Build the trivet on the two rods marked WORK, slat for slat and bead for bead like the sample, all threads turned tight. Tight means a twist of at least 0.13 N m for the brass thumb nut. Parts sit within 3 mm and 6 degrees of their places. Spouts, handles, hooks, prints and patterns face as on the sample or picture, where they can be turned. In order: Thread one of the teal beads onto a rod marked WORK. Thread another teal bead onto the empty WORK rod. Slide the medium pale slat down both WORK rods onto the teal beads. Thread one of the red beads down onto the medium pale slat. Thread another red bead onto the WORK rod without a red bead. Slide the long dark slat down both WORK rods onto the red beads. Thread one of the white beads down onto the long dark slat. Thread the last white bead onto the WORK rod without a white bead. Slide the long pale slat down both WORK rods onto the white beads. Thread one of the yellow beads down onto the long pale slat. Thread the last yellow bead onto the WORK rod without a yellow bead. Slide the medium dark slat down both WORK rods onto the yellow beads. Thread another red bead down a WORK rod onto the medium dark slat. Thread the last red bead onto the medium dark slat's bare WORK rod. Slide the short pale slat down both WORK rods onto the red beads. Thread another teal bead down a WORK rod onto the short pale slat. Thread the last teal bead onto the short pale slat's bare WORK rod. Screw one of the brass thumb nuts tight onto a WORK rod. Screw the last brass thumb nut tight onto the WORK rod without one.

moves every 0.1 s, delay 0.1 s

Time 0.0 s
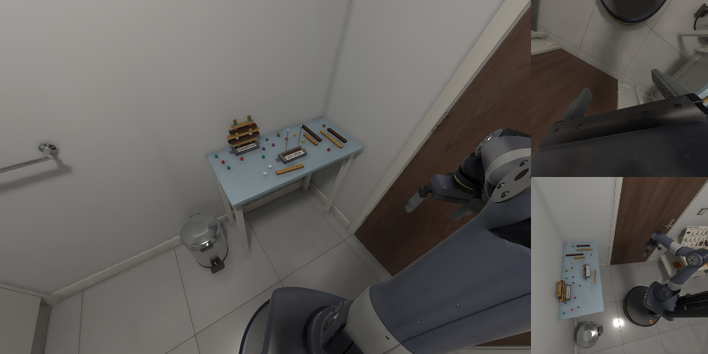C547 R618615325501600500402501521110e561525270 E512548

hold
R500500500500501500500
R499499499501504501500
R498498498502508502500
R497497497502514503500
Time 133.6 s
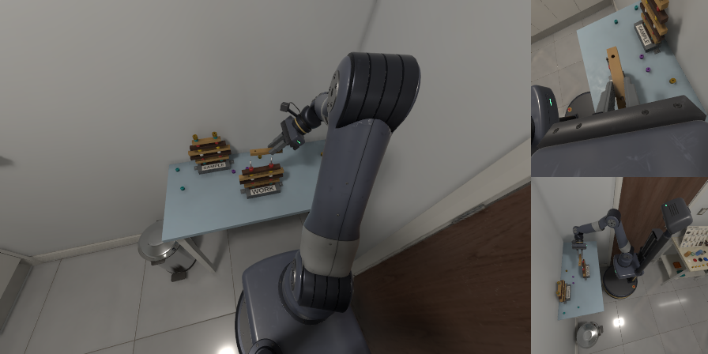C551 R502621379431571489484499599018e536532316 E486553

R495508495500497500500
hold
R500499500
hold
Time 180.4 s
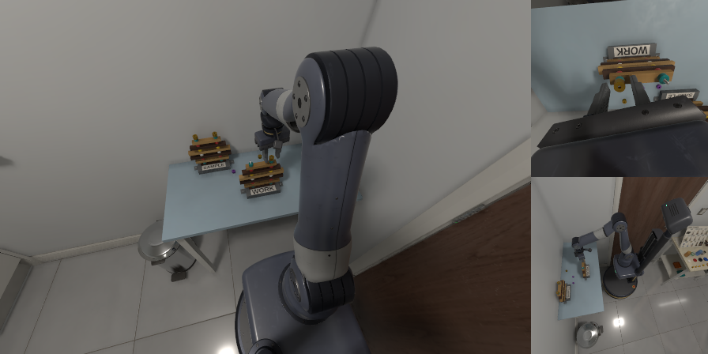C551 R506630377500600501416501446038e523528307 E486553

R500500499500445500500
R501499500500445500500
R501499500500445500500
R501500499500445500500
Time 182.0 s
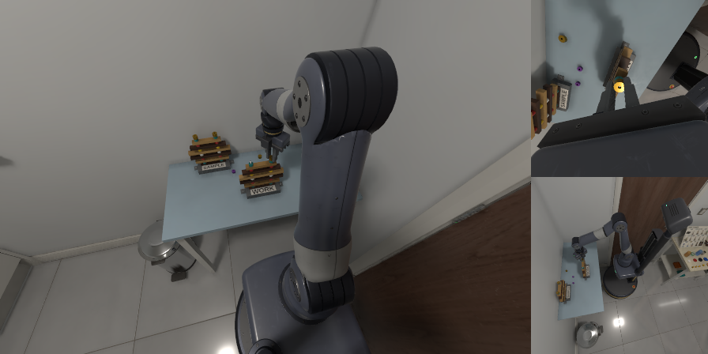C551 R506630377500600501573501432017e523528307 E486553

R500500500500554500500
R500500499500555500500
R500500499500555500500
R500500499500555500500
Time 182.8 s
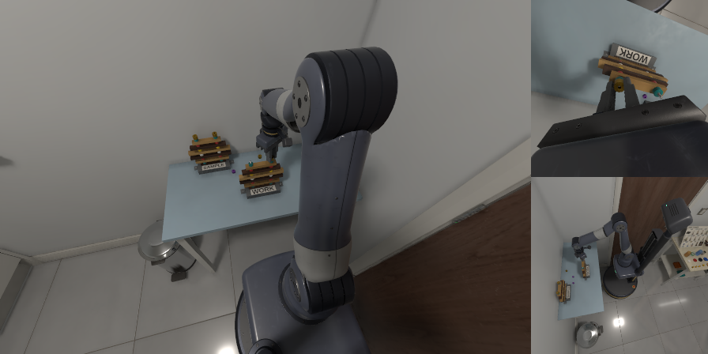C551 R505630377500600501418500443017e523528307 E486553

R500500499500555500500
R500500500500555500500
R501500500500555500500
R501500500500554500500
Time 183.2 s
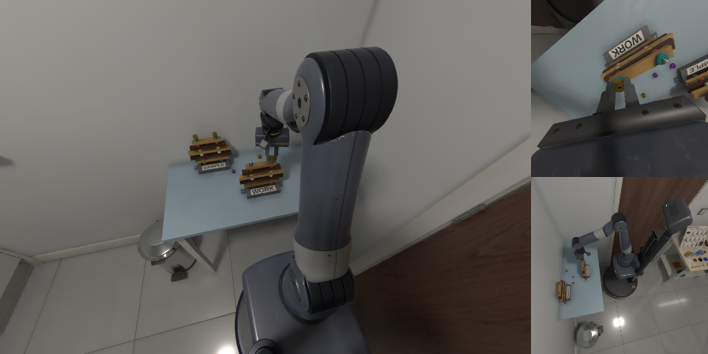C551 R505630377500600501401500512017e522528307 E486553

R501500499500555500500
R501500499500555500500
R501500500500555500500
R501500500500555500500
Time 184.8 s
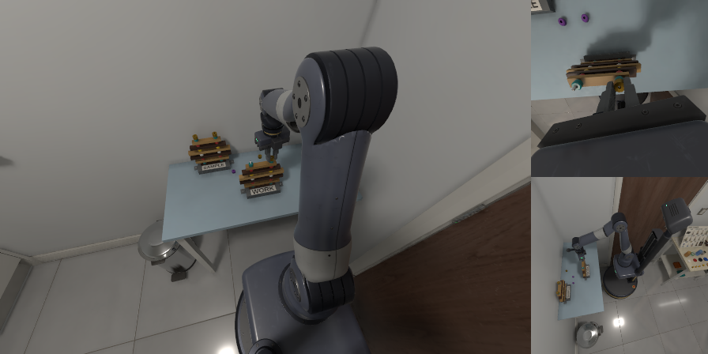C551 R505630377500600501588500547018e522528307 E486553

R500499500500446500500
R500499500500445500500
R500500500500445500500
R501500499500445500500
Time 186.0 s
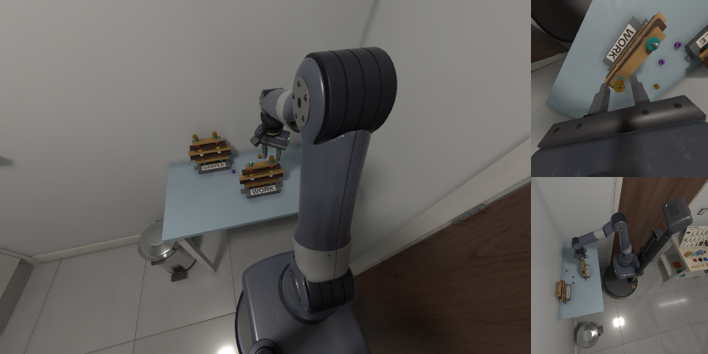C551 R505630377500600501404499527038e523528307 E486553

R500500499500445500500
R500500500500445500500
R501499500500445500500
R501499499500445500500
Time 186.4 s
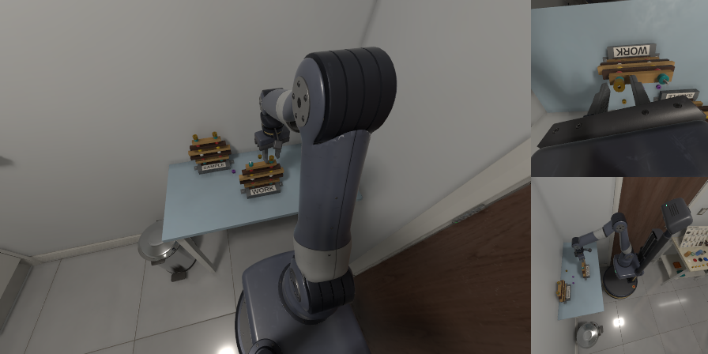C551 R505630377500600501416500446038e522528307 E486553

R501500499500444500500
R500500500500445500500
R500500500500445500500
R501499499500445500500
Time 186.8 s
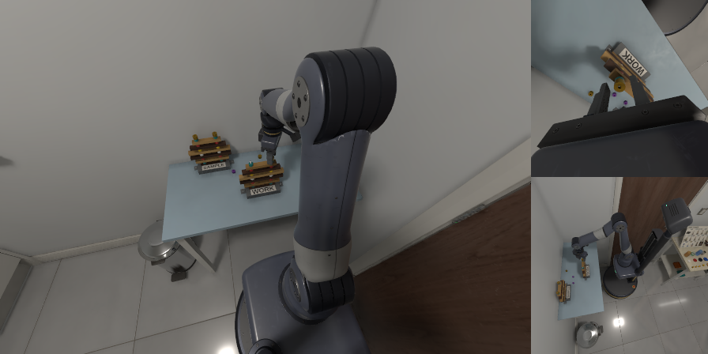C551 R505630377500600501494501400038e522528307 E486553

R501499499500445501500
R501500499500445501500
R500500500501445500500
R500499500501445500476
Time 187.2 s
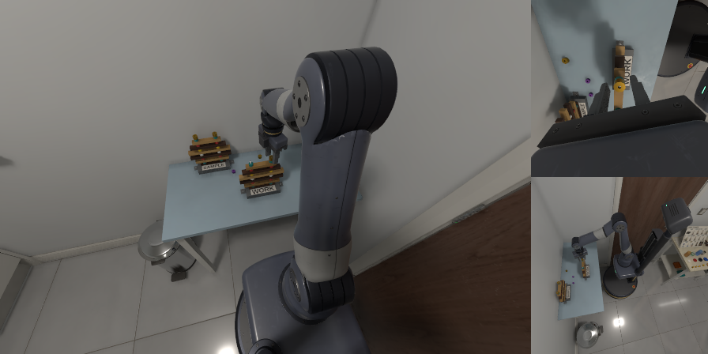C551 R506630377499600500562501421038e523528307 E486553

R500499500500445500500
R501500499500453500500
R501500499500492500500
R501499499500532500500
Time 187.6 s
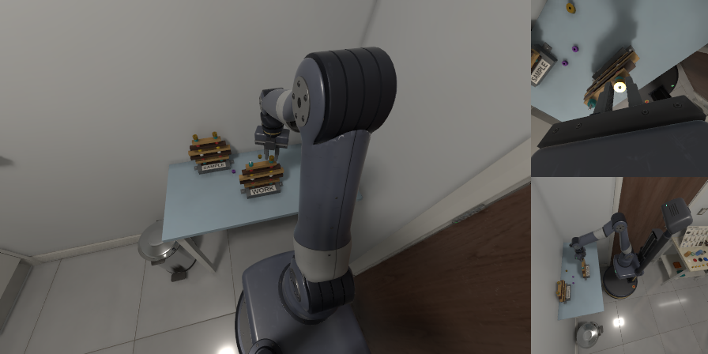C551 R505630377500600501599500488020e522528307 E486553

R501499500500551500500
R501499500500555500493
R500499500500556500504
R500499500500554500500
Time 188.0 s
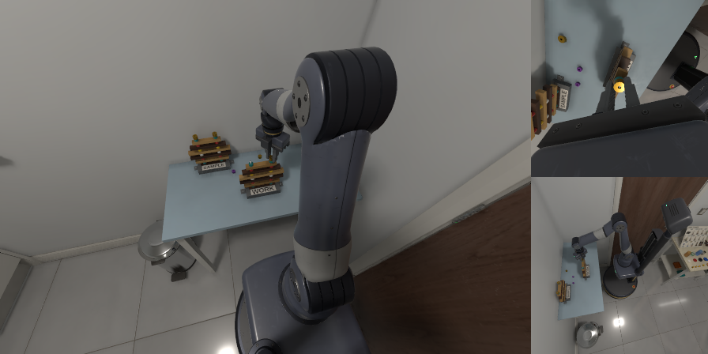C551 R506630377500600501573501431018e523528307 E486553

R500499499500554500500
R501499499500555500500
R501499500500555500500
R500499500500555500500
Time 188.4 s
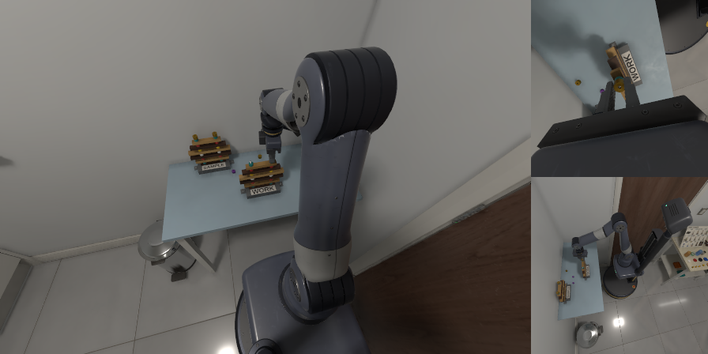C551 R505630377500600501498501400018e522528307 E486553

R500499499500555500500
R500499499500554500500
R501499499500554500500
R501499500500555500500
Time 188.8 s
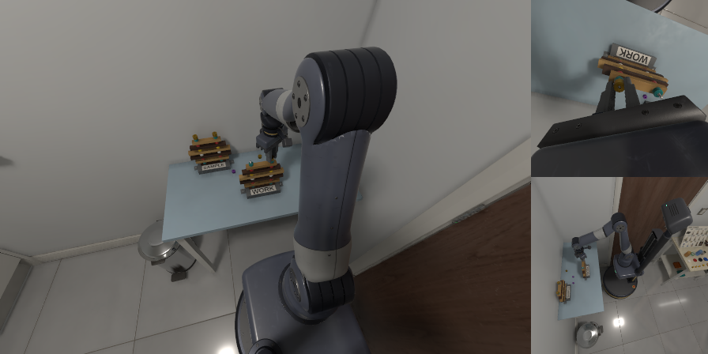C551 R505630377500600501418500443018e522528307 E486553

R501499500500555500500
R500499500500555500500
R500499499500555500500
R500499499501555500500
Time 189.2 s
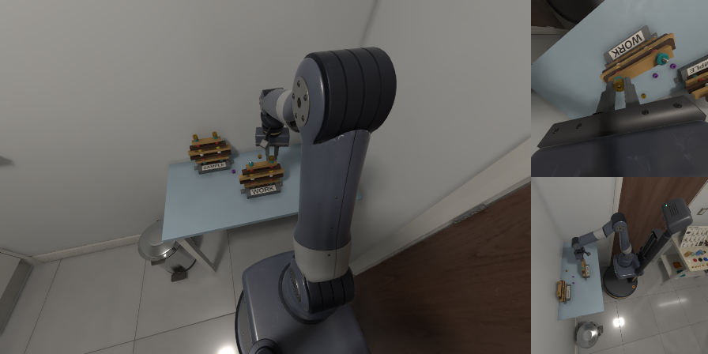C551 R505630377500600500401500512018e522528307 E486553

R501500499501555500500
R501500500500555500500
R500500500500555501500
R500499499500556501500
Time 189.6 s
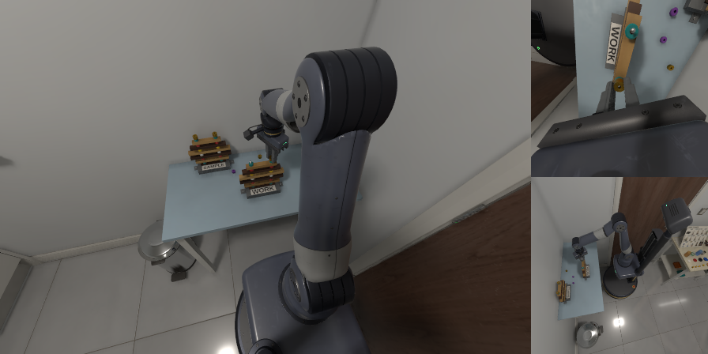C551 R506630377500600501441499581018e522528307 E486553

R501499499500556500500
R501499500500552500500
R500500500500532500500
R500500500500511500500
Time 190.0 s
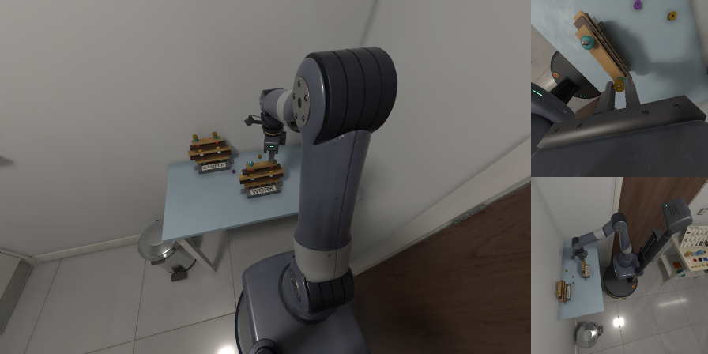C551 R506630377500600501519499598018e523528307 E486553

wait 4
R500500499
hold
hold
R500500499500513500500
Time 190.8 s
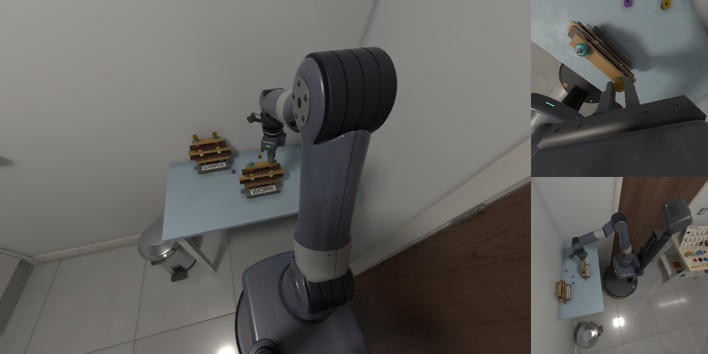C551 R505630377500600501528499596018e522528307 E486553

R500500499500523500500
R500500499500517500500
hold
hold
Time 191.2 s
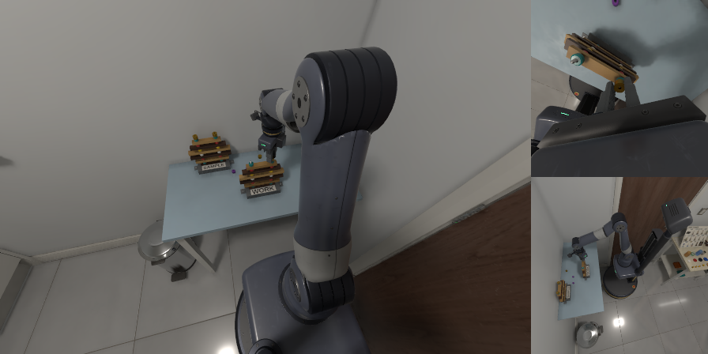C551 R505630377500600501548499588019e522528307 E486553

R501500500500501500515
hold
hold
hold
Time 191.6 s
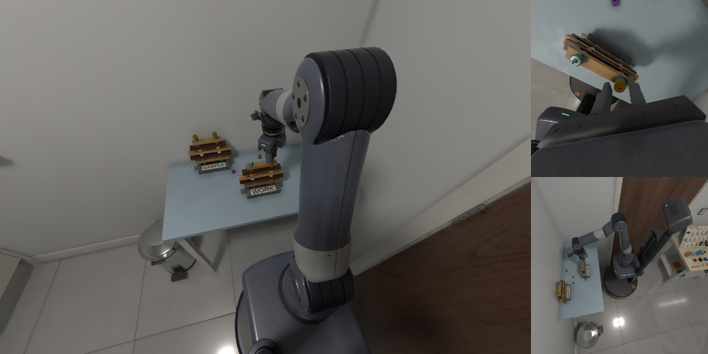C551 R505630377500600501549499587034e522528307 E486553

hold
hold
R500500499500477500500
R500500499500453500500
R501500499500446500500
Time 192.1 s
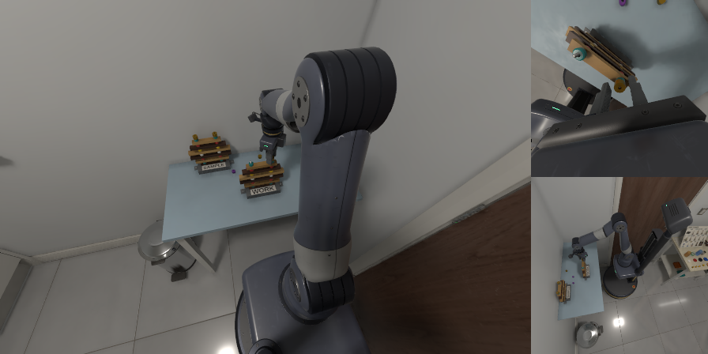C551 R505630377500600501517499599034e522528307 E486553

R501499500500445500500
R501499500500445500500
R501498500500448500500
R502489502500467500500
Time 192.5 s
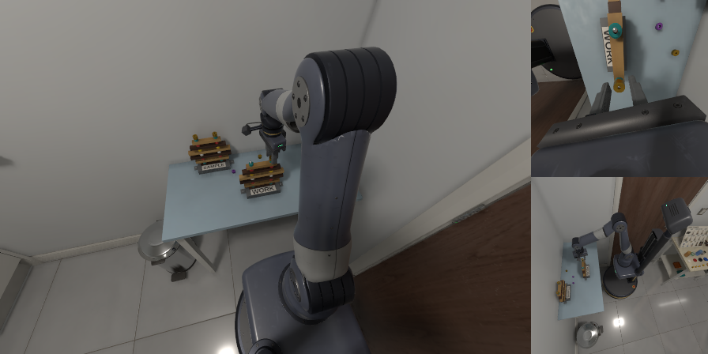C551 R505630377500600501447499585034e522528307 E486553

R505480507500486500500
R510485519500490500500
R512496530500486500500
R508508534500484500500
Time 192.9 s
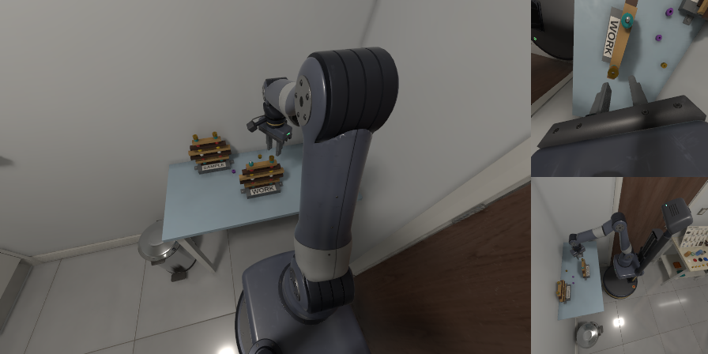C551 R509625385500600501423499564034e523529311 E486553

R501516532500483500500
R495522530500482500500
R491525530500482500500
R488528528501483500500
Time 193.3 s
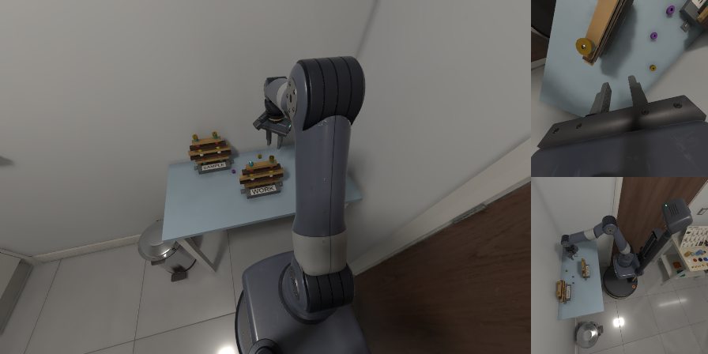C551 R508632398500600500411500545034e522535321 E486553

R486530527501483500500
R484531526500483500500
R482533526500482500500
R482533525501483501500
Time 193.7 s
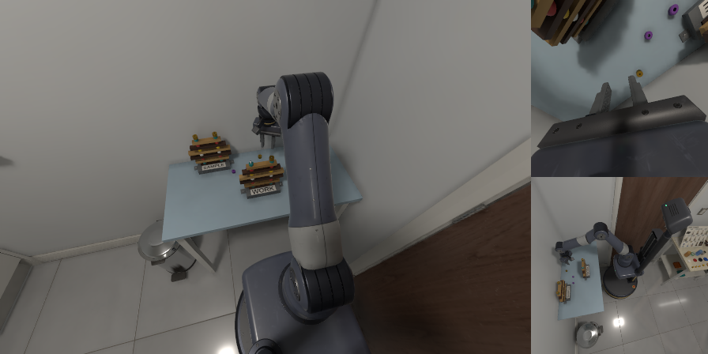C551 R500648411500600500401500516034e516550338 E486553

R483532524501484501500
R485530520501487500500
R489526514501490500500
R494521509500494500500
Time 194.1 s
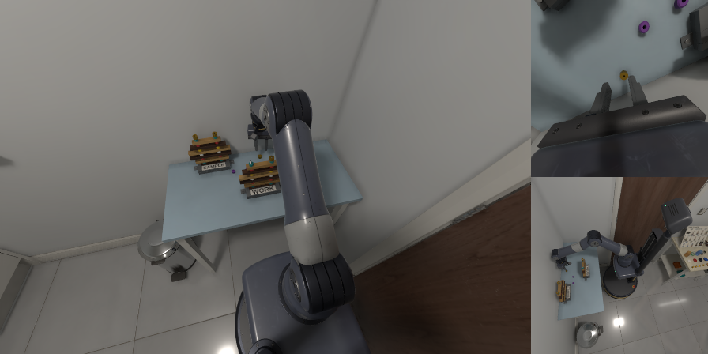C551 R493661420500600501400500495034e512563348 E486553

R497517505500497500500
R499509502
R500502500
hold
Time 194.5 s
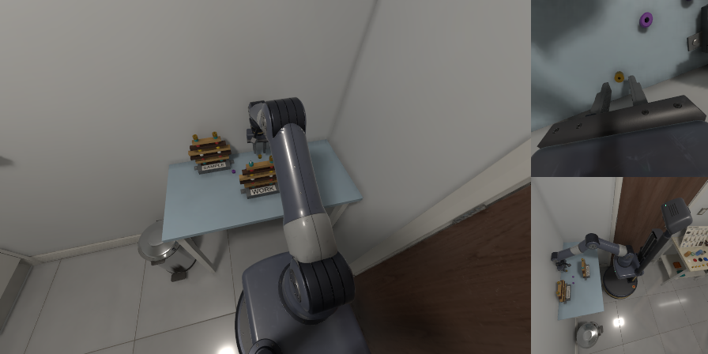C551 R492666422500600501400500493034e511567350 E486553

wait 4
R501498499
hold
hold
hold
R500509499
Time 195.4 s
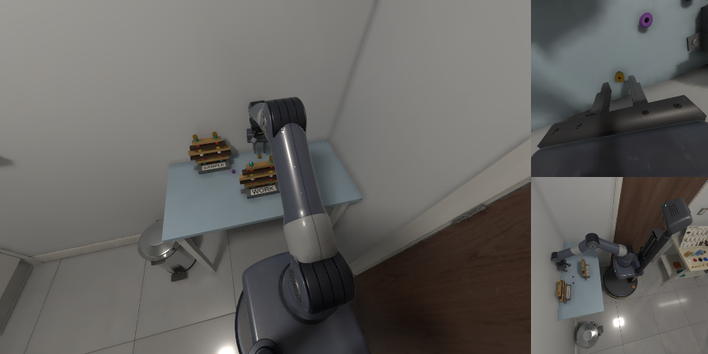C551 R492666422500600501400500493034e511567350 E486553

R500519499500499501500
R500521499
R501516499
R501509499
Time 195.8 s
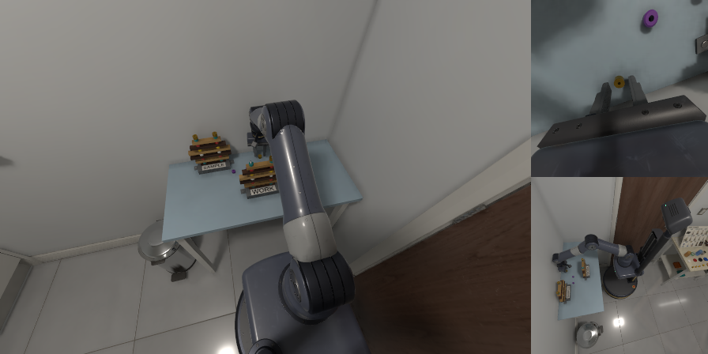C551 R492672422499600500400499492034e511570351 E486553

hold
hold
R500499499500500500466
hold
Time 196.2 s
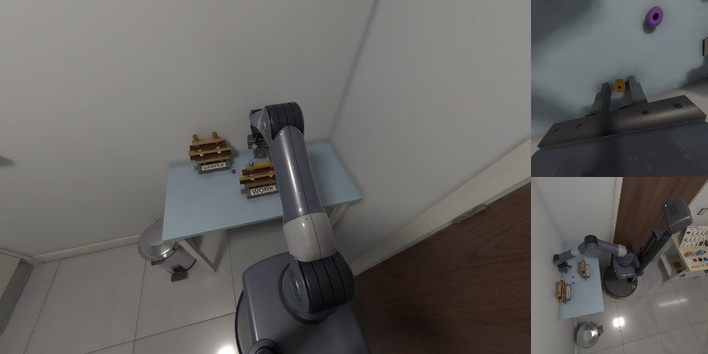C551 R492675422499600500400499492031e511572352 E486553

hold
R501499500
hold
hold
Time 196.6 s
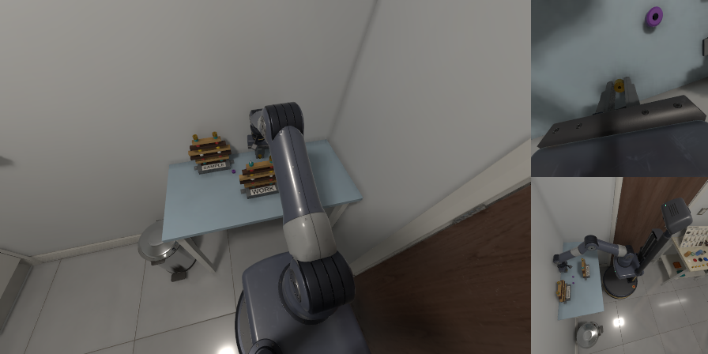C551 R492675422499600500400499492018e511572352 E486553

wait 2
R499487498501499500500
R496474496501496500500
R491466491500491500500
R487464488500486500500
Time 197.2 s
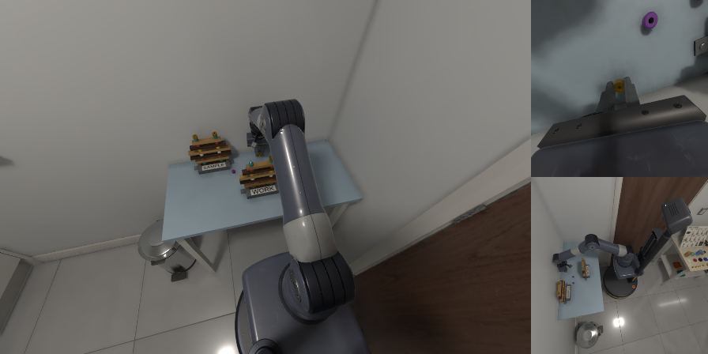C551 R491667421499600501401500487018e510565349 E486553

R486465484500484500500
R486467482500482500500
R488469479499481500500
R491470477499482500500
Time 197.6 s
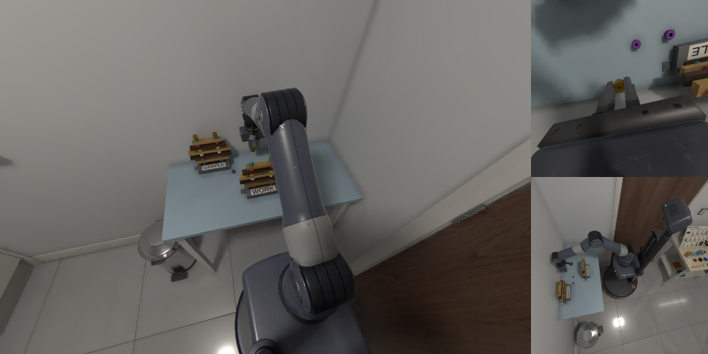C551 R485653414499600501407500463018e509555340 E486553

R494470474500482500500
R496471472500481500500
R499473471500481500500
R500475470500482500500
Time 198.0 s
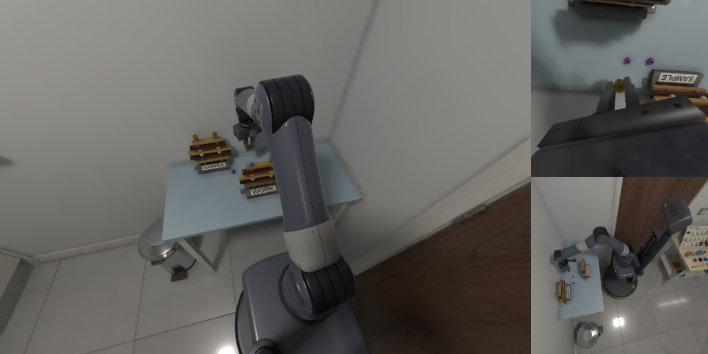C551 R482640402499600501422500438018e510543329 E486553

R502475469500482500500
R504475467499482500500
R506476465499482500500
R507477465500482500500
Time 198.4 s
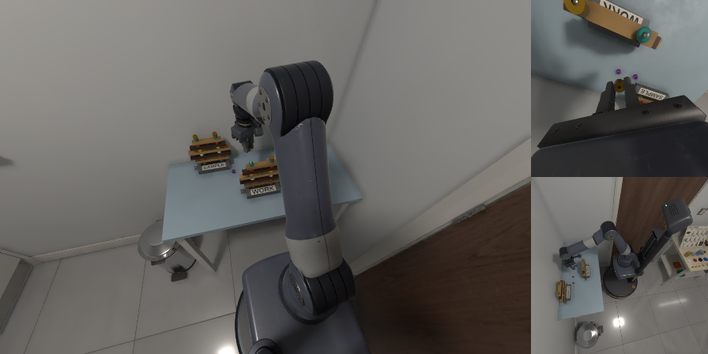C551 R483631390499600501439500421018e512536320 E486553

R507481467500482500500
R506486470500484500500
R504496477499489500500
R503504486499489500500
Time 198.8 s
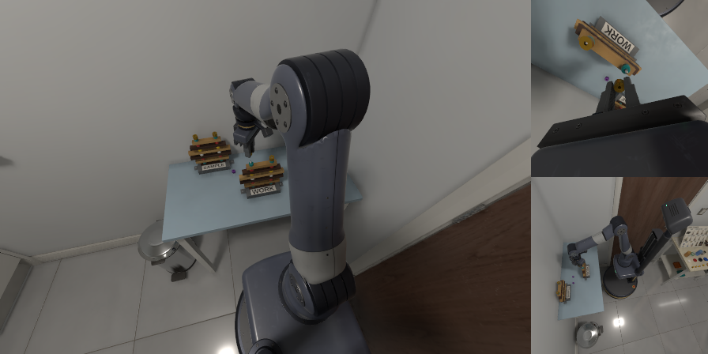C551 R486623376499600501462501408018e516528306 E486553

R502505494500473500500
R501502498500455500500
R500500500500447500500
R500499500501445500500
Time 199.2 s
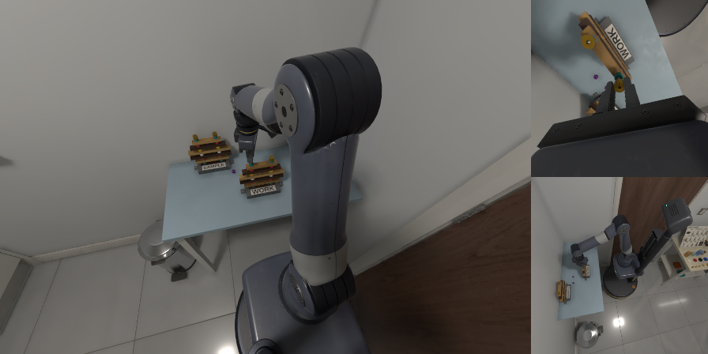C551 R486625372499600500502500400018e517527304 E486553

R501499500501445500500
R501499500500450500500
R501500500500468500500
hold
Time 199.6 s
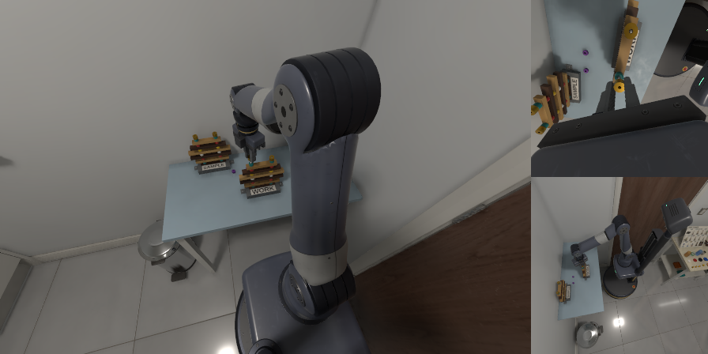C551 R486625373500600501573501432018e517527304 E486553

R501499499500498500500
hold
hold
R500504500
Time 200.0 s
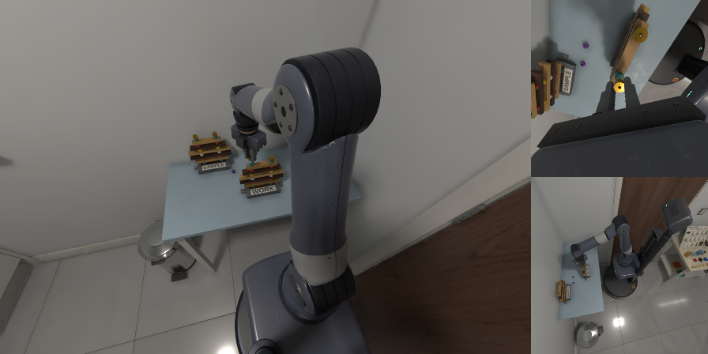C551 R486625372500600501580501440018e517527304 E486553

R500508500
R500508500
R500507500
R501506499
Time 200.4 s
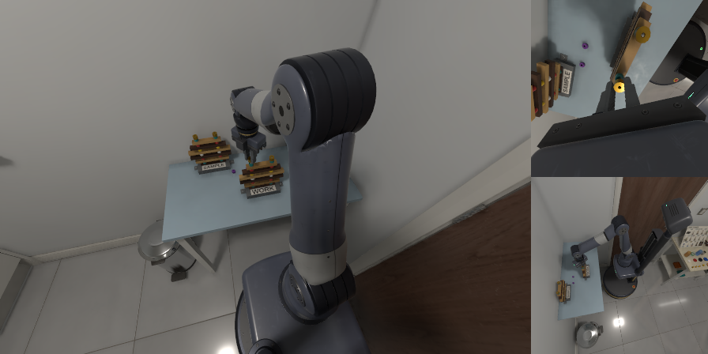C551 R486628373500600501580501440018e516528306 E486553

R501505499500504500500
R500503499500523500500
R500501500500544500500
R500501500500554500500
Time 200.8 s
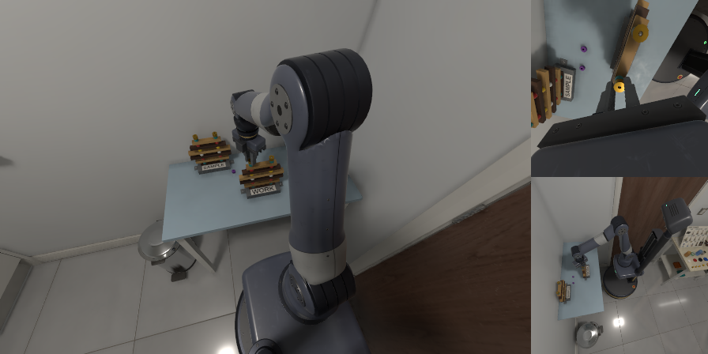C551 R486629373500600501564501423018e516528306 E486553

R501501500500556501500
R501501499501556500500
R500501499500555500500
R500501500500556500500
